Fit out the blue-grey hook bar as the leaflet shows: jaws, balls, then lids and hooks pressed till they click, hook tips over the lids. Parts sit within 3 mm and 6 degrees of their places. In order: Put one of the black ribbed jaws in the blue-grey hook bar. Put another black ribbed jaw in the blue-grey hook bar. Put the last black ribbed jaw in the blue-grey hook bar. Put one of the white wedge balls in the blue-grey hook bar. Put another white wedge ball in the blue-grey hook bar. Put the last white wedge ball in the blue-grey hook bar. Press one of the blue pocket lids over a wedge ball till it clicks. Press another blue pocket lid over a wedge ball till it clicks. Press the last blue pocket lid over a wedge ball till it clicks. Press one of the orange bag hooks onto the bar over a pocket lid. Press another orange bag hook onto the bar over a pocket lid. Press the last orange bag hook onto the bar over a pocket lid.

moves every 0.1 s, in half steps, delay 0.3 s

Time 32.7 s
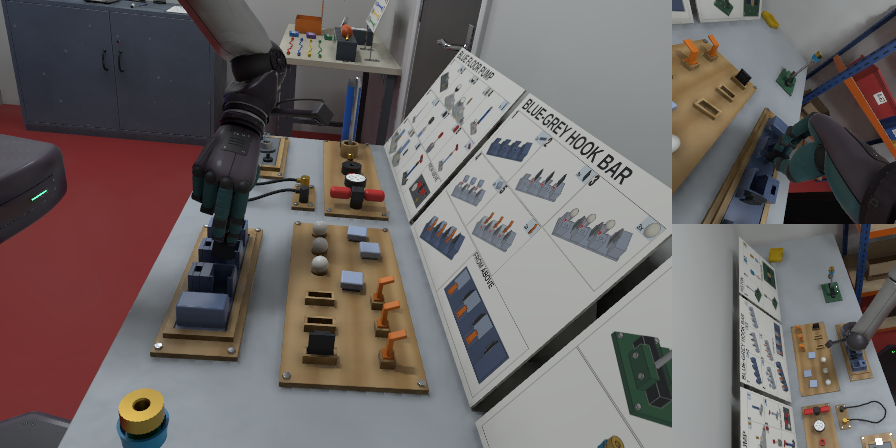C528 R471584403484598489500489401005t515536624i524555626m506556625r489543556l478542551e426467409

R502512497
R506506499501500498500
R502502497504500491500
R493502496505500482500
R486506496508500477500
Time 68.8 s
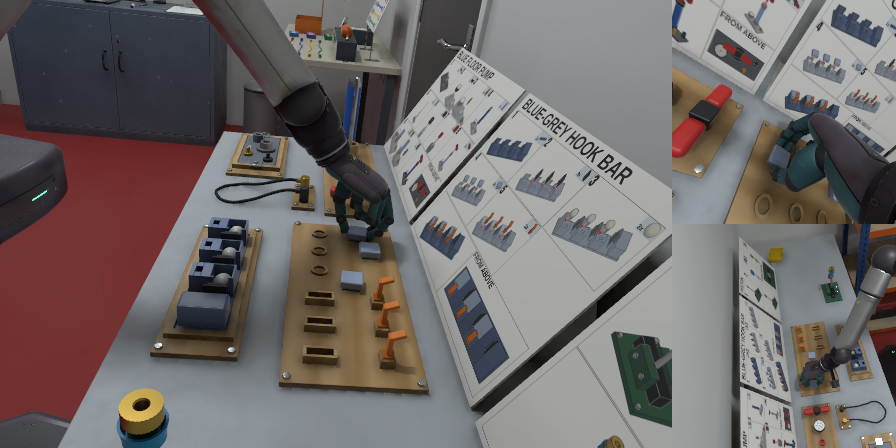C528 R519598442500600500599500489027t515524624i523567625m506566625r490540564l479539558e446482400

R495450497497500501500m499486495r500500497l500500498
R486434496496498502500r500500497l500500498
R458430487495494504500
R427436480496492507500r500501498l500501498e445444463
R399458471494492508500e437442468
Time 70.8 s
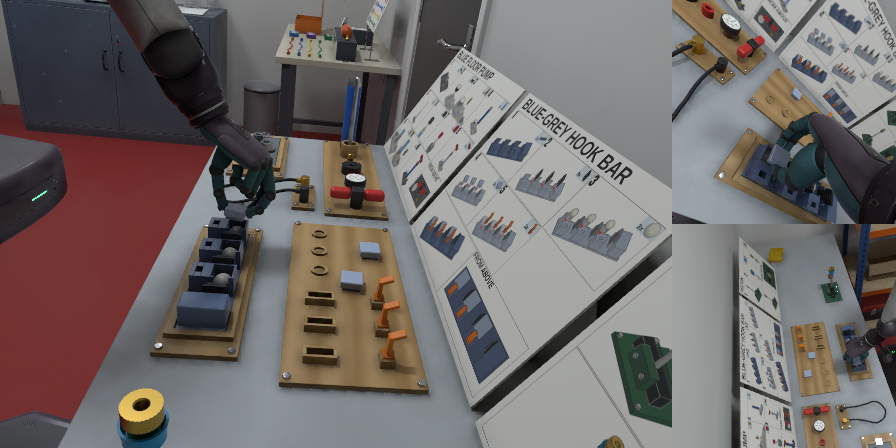C528 R470586428490599489599510502027t515524624i523566625m506566625r490543556l478542551e415459391

R499516504500496500500
R498520503
R501516503501498498500
R504510505
R509504508
R506500506506500494500
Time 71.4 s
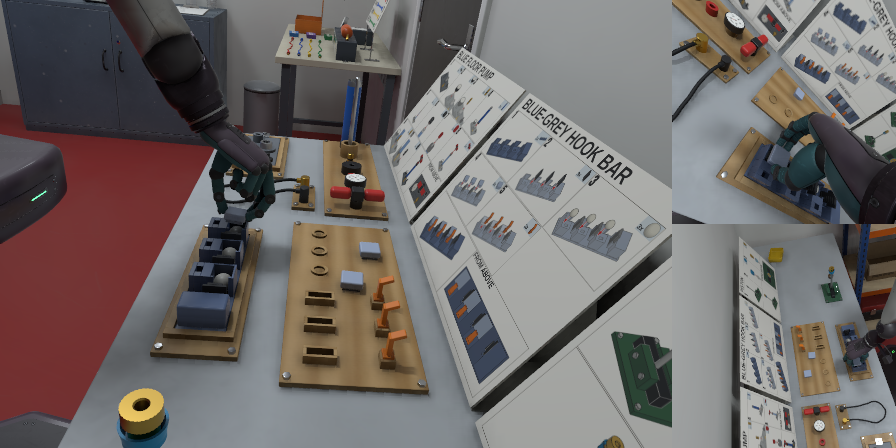C528 R470588429490599489599511504027t515524624i523566625m506566625r490543556l478542551e417460392

R500500500512500489500
R495502497518500483500i499489497l500500499
R493504496518500483500
R493506496513500487500
R493510496
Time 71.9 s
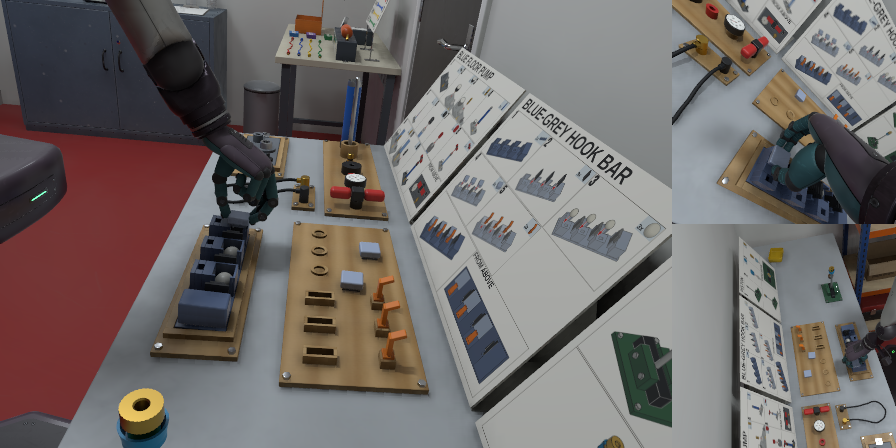C528 R471589430493599492600508504027t514524624i523565625m506565625r490543556l478542551e419461393

R495512497
R497516498
hold
hold
hold
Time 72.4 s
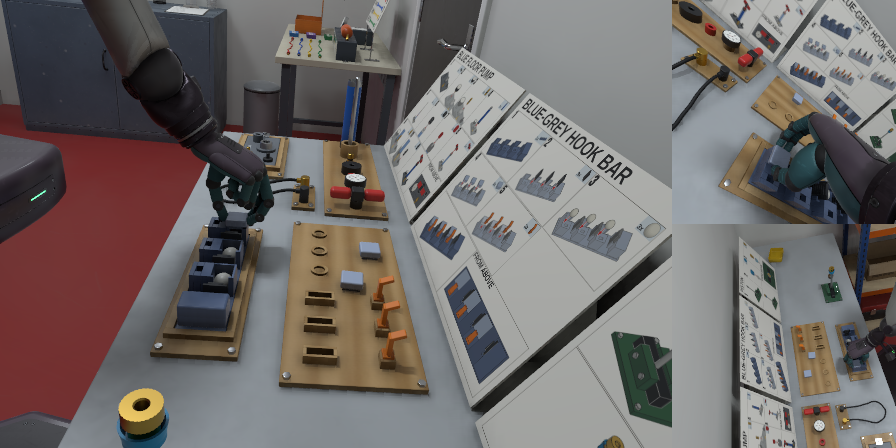C528 R470590429501600500600499504027t514523624i523565625m506565625r490543556l478542551e419460392

R498506499t503520495i499492498m500491497
R498500499t501507499i500497499m500497499
R498498499t500499500i500501500m500501500
R498496499t500497500i500503500m500503500
R498486499t500495500i500505500m500505500
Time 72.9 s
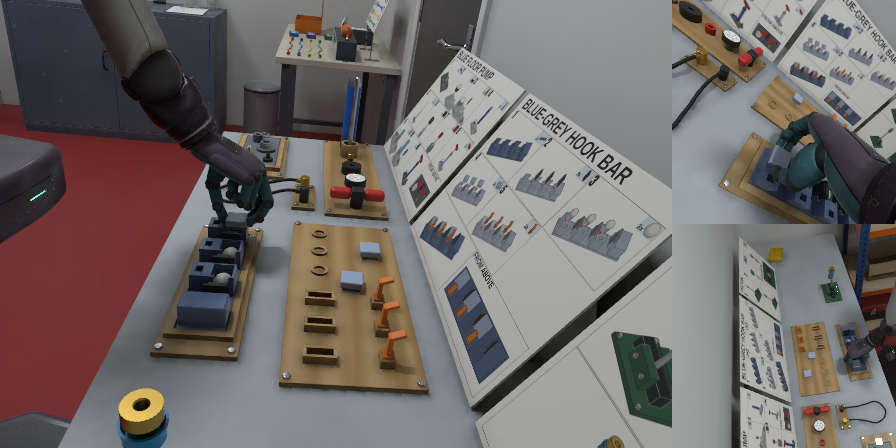C528 R470590429501600500600499504027t514523624i523565625m506565625r490543556l478542551e419461392

R504472498t501492500i500511500m500512500r500498504l500499503
R526464498t501495500i500509500m500509500r500499503
R553466497t501499500r500498507l501498506
R586478497r500500504l501499503
R607488499r500500504
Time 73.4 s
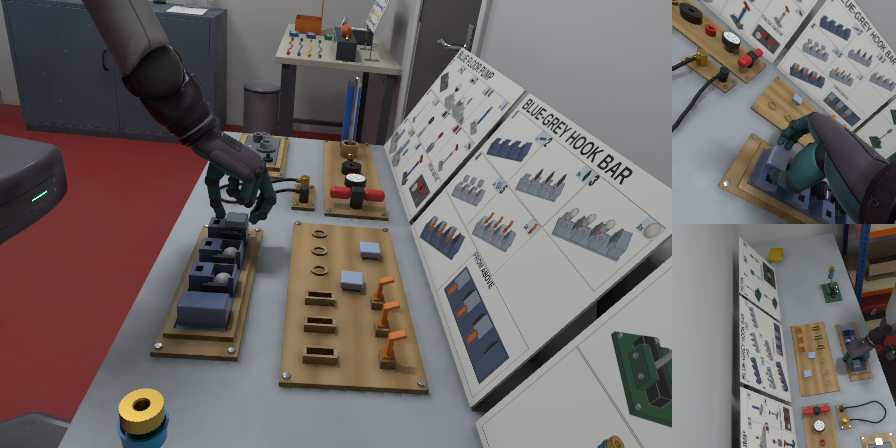C528 R471589429501600500600499504039t514517624i523571625m506571625r490542557l478541551e417459392

R619496498500502500500r500500502l500500502
R624496498r500500502l500500503
R625498497r500500502l500500502
R624498498r500500502l500500502
R619504498r500499501e575550481
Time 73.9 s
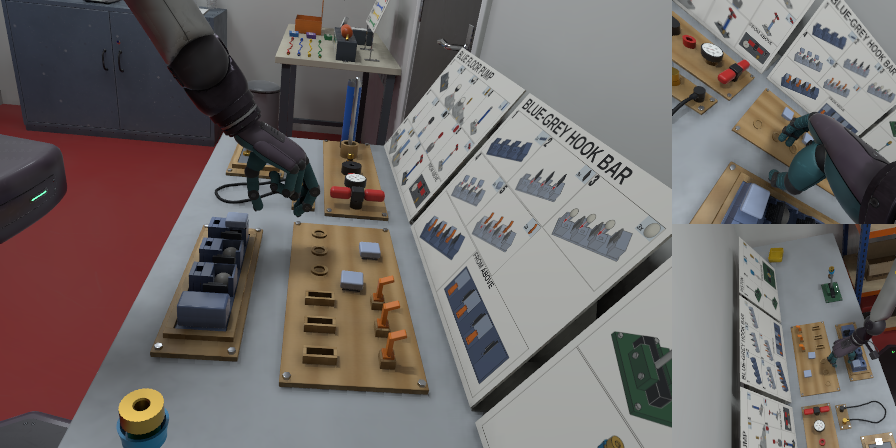C528 R488584429500600500600500504046t515516624i523577625m506577625r490541563l479540556e421461391

R612512498500502500500r500499501
R590528498
R563540499l501500500
R533542501
R514534500
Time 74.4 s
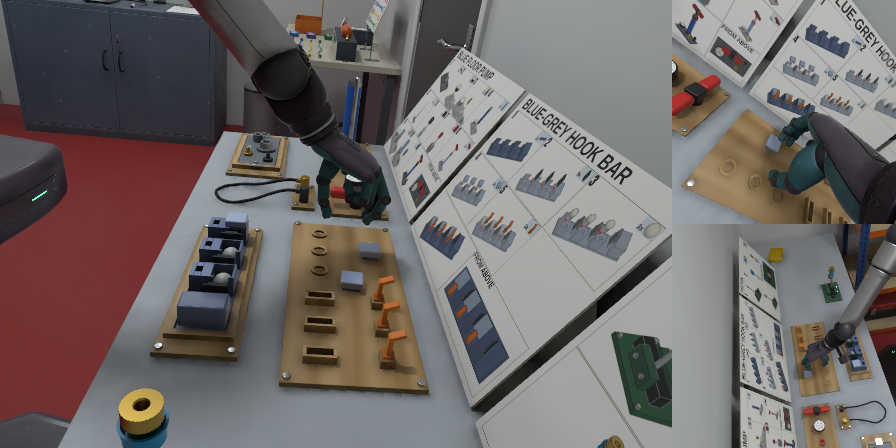C528 R512585429500600500600500503046t515516624i523577625m506577625r490541566l478539559e436471388

R503520499
hold
hold
hold
R498508499
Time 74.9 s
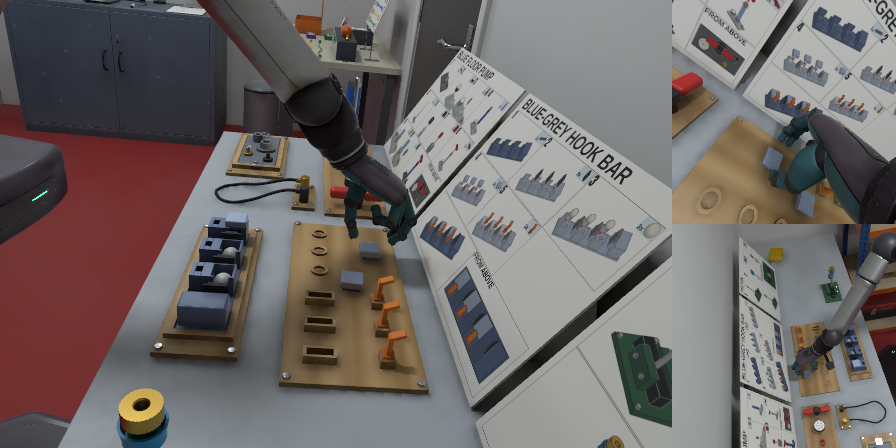C528 R523593429499600500600501503046t515516624i523577625m506577625r490540566l479539559e444478390

R498518499
R498524499
R498522499
R499514497
R498508499
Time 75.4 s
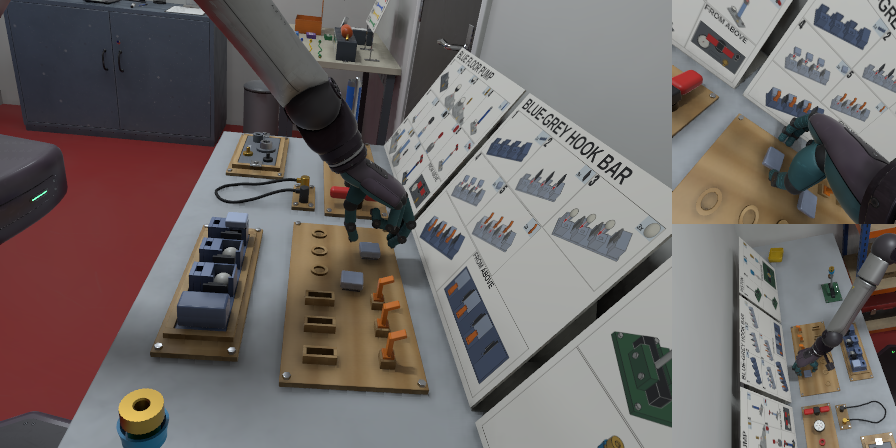C528 R523595429500600500600500503046t515516624i523577625m506577625r490540566l479539559e445479391

hold
hold
hold
Rt500505500i500496500m500495500
hold
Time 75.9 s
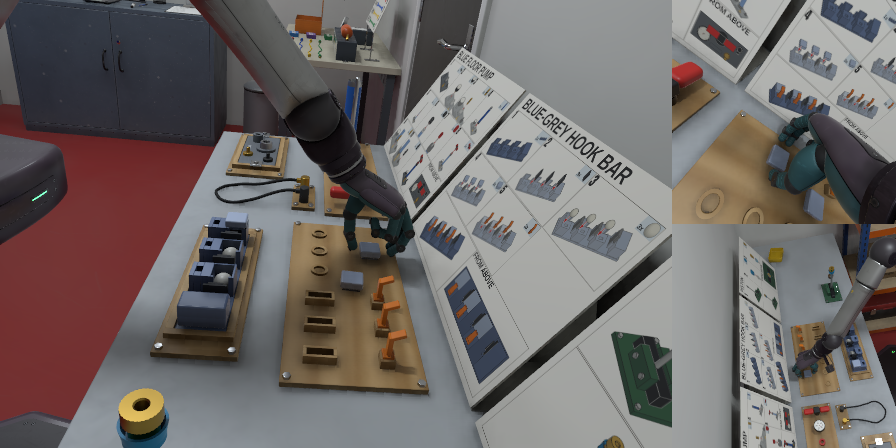C528 R523598429500600500600500503046t515516624i523577625m506577625r490540566l479539559e446480392

Ri500496500m500495500
Rt500504500i500496500m500495500
Ri500496500m500495500
Rt500503500i500496500m500495500
Rt500504500i500496500m500495500
Rt500499500i500496500m500500499
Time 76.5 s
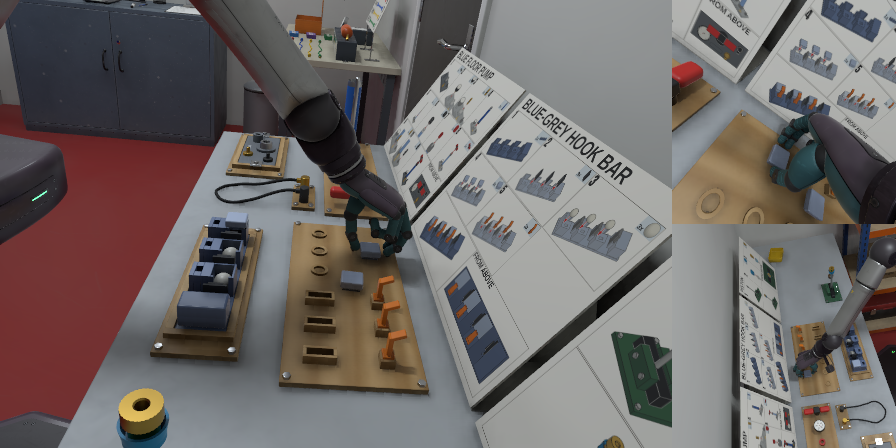C528 R523598429500600500600500503035t515521624i523572625m506571625r490540566l479539559e446480392

Ri500496500m500501499
Rt500506499i500499500m500496499
Rt501518496i500496499m500491498r500500497l500500498
Rt502527492i499492497m500488496
R497496498t502526492i499489497m499487495r500500497l501500497
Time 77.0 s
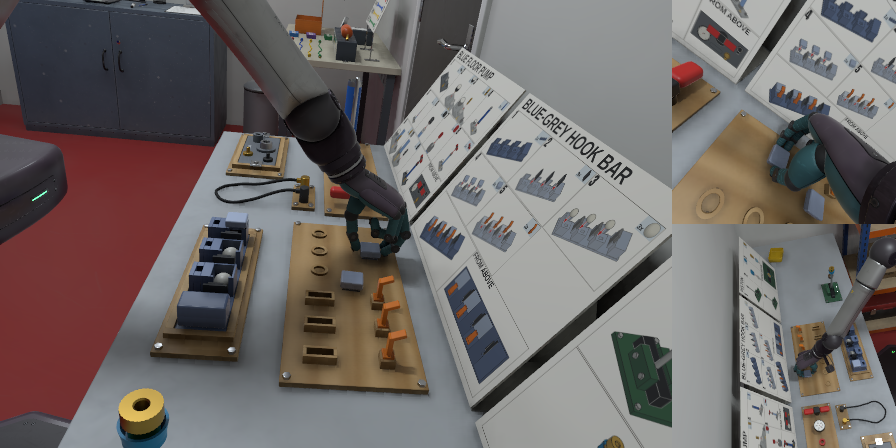C528 R523598429500600500600500503031t515521624i523567625m506568625r490540566l479539559e446480392

R497486498i498488497m499486495r500500497
R497470498r500500497l501500498
R492446497r500500497l500500498
R480428494499500502500r500500497l500500498
R451428484495500504500
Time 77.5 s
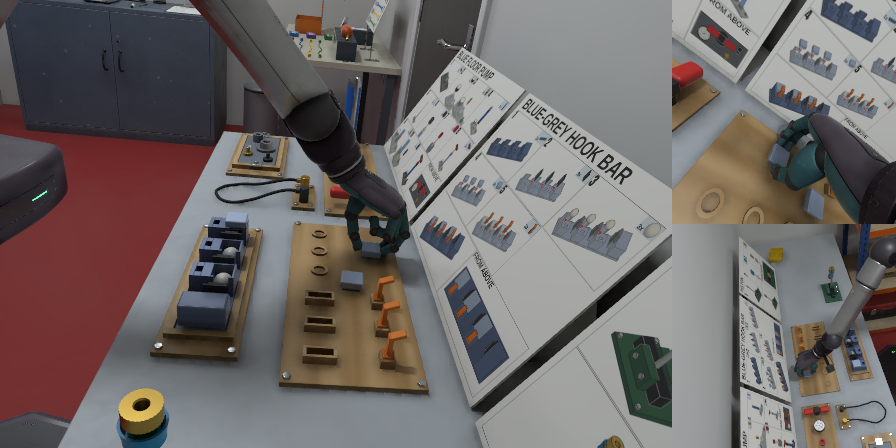C528 R523598429500600500600500503027t515525624i523567625m506566625r490540563l479539557e446480392

R417440473494500506500t502525492r500501497l500501498
R390464463493500507500e426440482
R375482460493500507500e422444487
R370494457493500507500r499501499l500501498e423452492
R369500458493500507500e420456497
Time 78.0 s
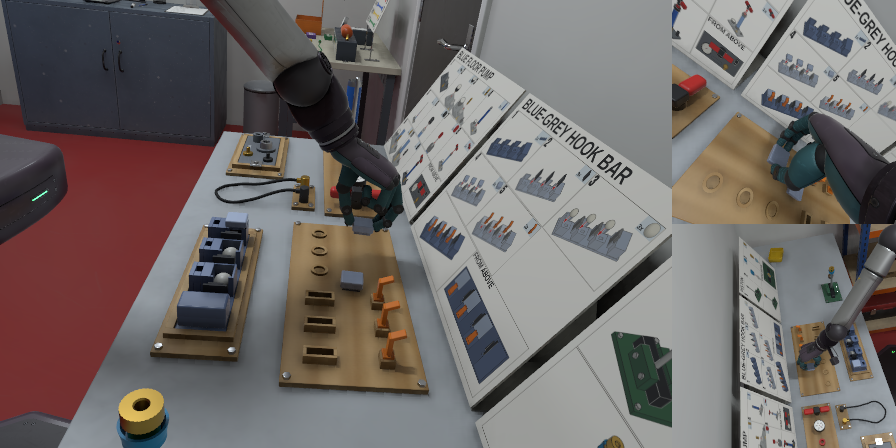C528 R519586427499600498600501502027t515525624i523567625m506566625r491540559l479540554e437471388

R370500457493500507500e420460497
R374502459493500507500r500501499
R387502461494500506500
R404506467496500507500
R433512477
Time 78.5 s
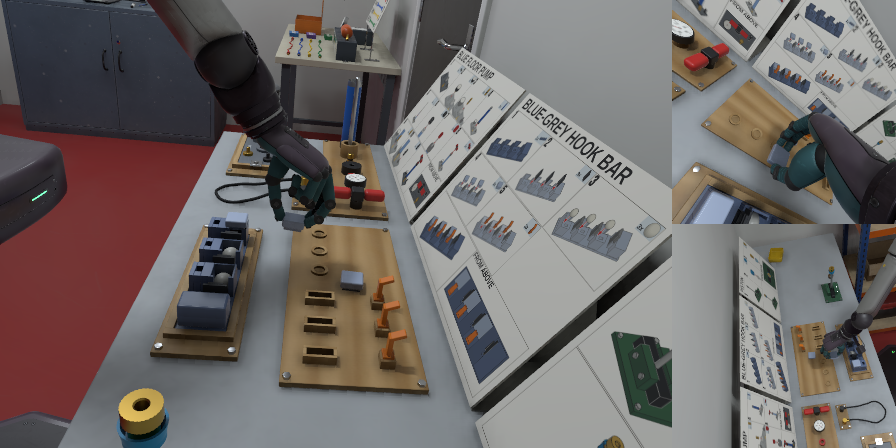C528 R490583418494600493600506502027t515525624i523567625m506566625r490541557l478541551e420461386

R458516487
R480514494499500502500
hold
hold
hold
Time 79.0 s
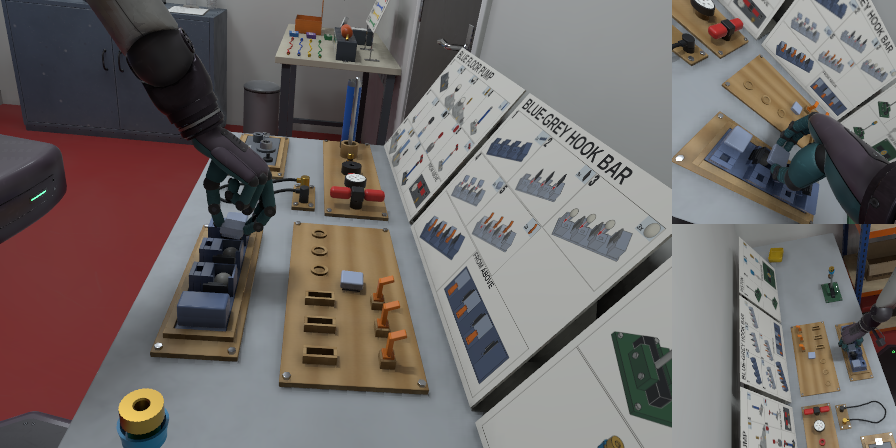C528 R471584412490599490600510502027t515525624i523567625m506566625r490542556l478541551e409456387

hold
R500508500500496500500
R499514502500494500500
R499518502
R497516501
R502510504t501525492m500486494r500501499
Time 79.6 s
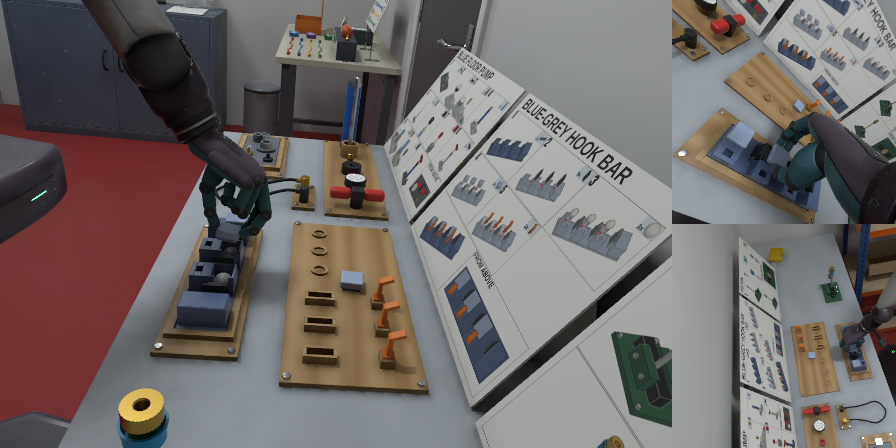C528 R470586412490599489599510502027t515525624i523567625m506566625r490542556l478541551e410457387

R507504507503500499500
R508502506507500493500
R501502498512500489500
R496502495516498484500
R493504496518498483500i500491497m499487495
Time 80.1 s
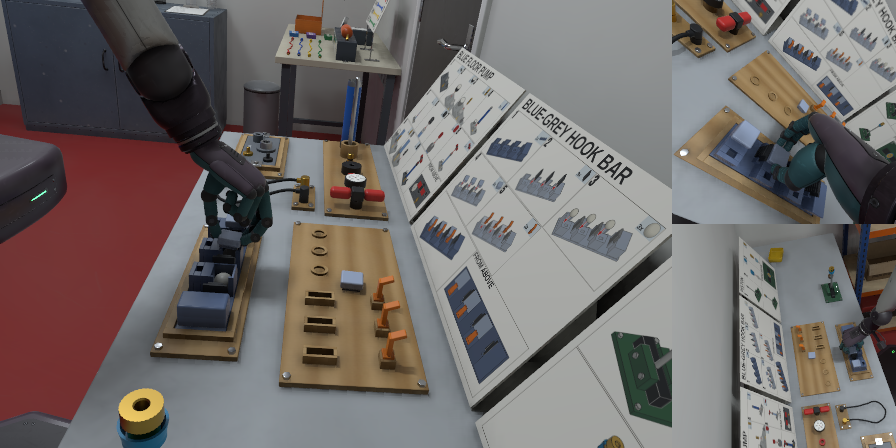C528 R471589413490599489599510505027t515525624i523567625m507566625r490543556l478541551e414458388

R493506496
R493510496509500494500
R497512498
R497514498
R498514499
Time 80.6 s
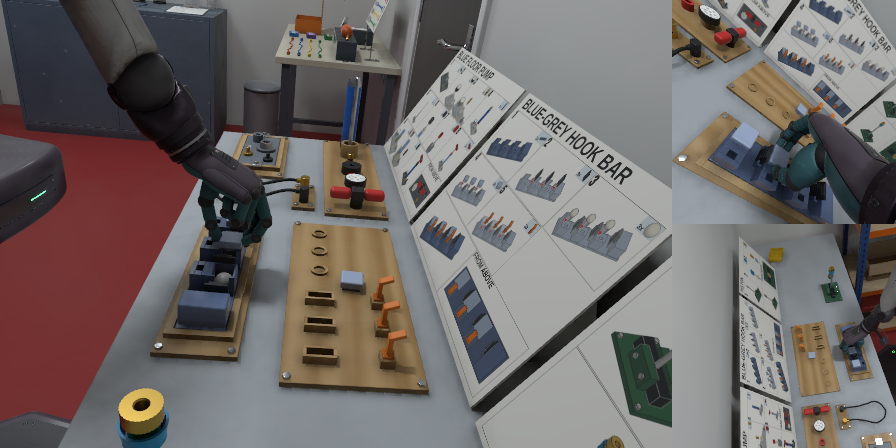C528 R471590412499600498600501506027t514524624i523566625m507565625r490543556l478541551e415458384

R497512501
hold
hold
R497506501t502520495i499493498m499491497
R497500501t501507499i500498499m500497499
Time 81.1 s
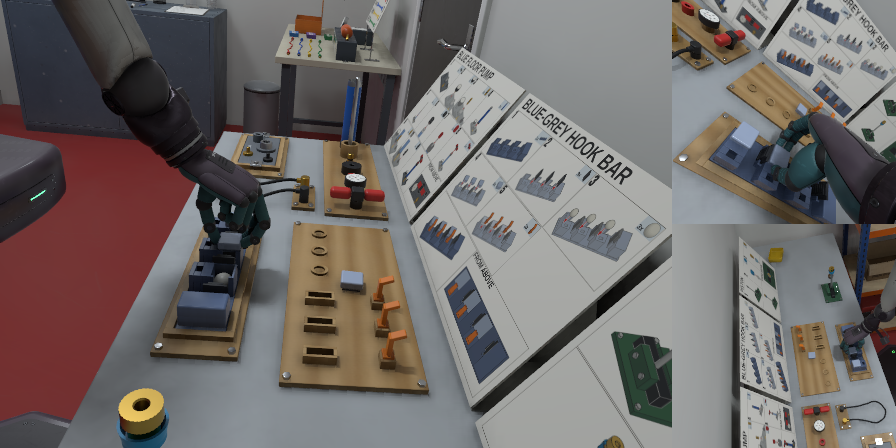C528 R471590412501600500600499506027t514524624i524565625m506565624r490543556l478541551e416459382

R498498499t500499500i500501500m500501500
R498496499t500497500i500503500m500503500
R498484499500498500500t500495500i500505500m500505500
R501472498500492500500t500493500i500509500m500511500r500498504l500500503
R516466498501480498500t501495500i500508501m500509501r500499503l500499503
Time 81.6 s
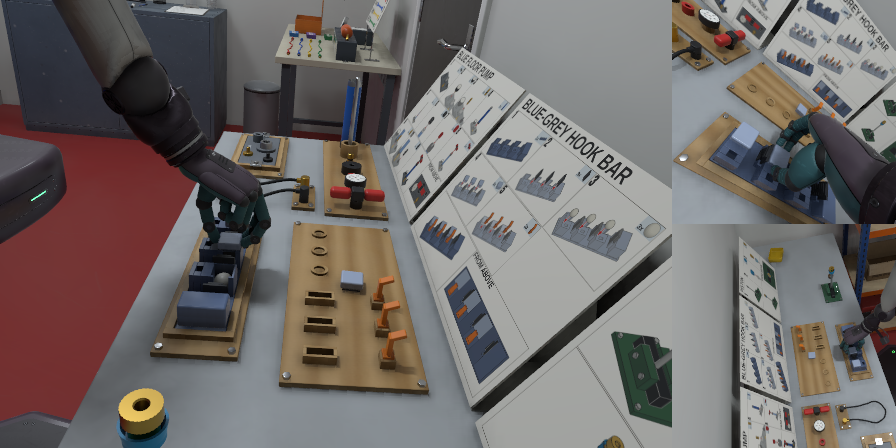C528 R471590412500600500600500506029t514522624i524566625m506566625r490543556l478541551e415459382

R532470495500468500500t501498500m500505501r500498507l501498506
R546480492500458500500r500499504l500499504
R552488491500454500500t500501500l500500503
R553494490500454500500r500500502l500500502
R553496490500454500500
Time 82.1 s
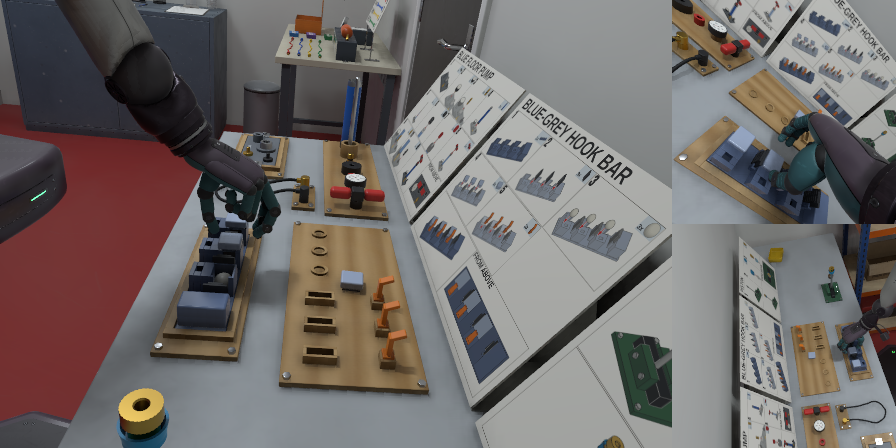C528 R473586412500600500599500515046t515516624i524576625m506577625r490541560l478540554e410457381

R554498491500454500500r500500502l500500502
R553498492501454498500r500500502l500500501
R553498492501454498500r500500502e541534446
R553498492501454498500l501499501e542532463
R553498492503454499500e542530480
